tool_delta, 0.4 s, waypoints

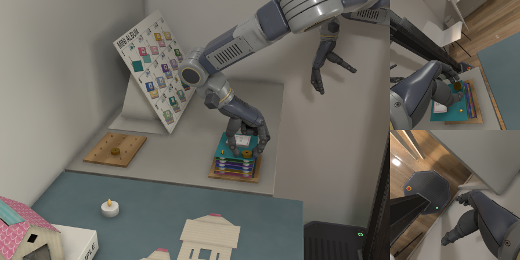R 463 523 1350, 62 76 -18, -76 64 9, 96, tips 15 -12 123, 21 106 124, 4 106 125, -13 107 122, -28 104 102. L 121 528 907, 2 100 0, -100 2 -3, 30, tips 15 -24 124, 24 -69 125, 6 -69 125, -10 -41 64, -22 -40 58. Base. Camera 1401, 0 46 89, 100 0 0

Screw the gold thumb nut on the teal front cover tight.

R500500501499500500500 L500499500500498404499t500500500i500500500m500500500r500501502l500500500 B500500500
